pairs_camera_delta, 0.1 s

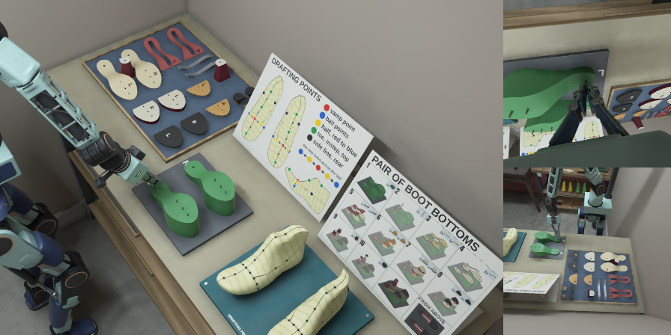R -277 36 1585, 32 29 90, -73 -53 42, 4. Base. Camera 1323, 1 -64 -77

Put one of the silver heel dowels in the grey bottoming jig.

rotation rx=+0.0 ry=+0.0 rz=+0.1 grip=+14
